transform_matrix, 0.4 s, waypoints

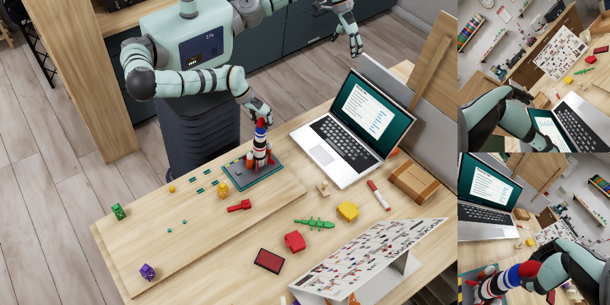R 432 12 268, 3 1 -100, 88 48 4, 22, tips 12 20 104, 18 56 105, 3 53 105. L 438 340 440, 0 0 -100, -100 0 0, 81, tips 13 10 103, 18 -89 104, 3 -90 105. Base. Camera 1097 -550 1254, -51 32 -80, 56 83 -2
right matrix: -0.482 0.876 0.034 0.432 0.876 0.482 0.014 0.012 -0.004 0.036 -0.999 0.268; gripper: 0.022; thumb: 0.012 0.020 0.104; index: 0.018 0.056 0.105; middle: 0.003 0.053 0.105
left matrix: 0.001 -1.000 -0.003 0.438 -1.000 -0.001 0.000 0.340 0.000 0.003 -1.000 0.440; gripper: 0.081; thumb: 0.013 0.010 0.103; index: 0.018 -0.089 0.104; middle: 0.003 -0.090 0.105
base: 0.000 0.000 0.000

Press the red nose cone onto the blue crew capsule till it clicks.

right matrix: -0.482 0.876 0.033 0.432 0.876 0.482 0.014 0.012 -0.004 0.036 -0.999 0.264; gripper: 0.006; thumb: 0.017 0.055 0.088; index: 0.017 0.031 0.095; middle: 0.004 0.042 0.100
left matrix: 0.001 -1.000 -0.003 0.438 -1.000 -0.001 0.002 0.340 -0.002 0.003 -1.000 0.440
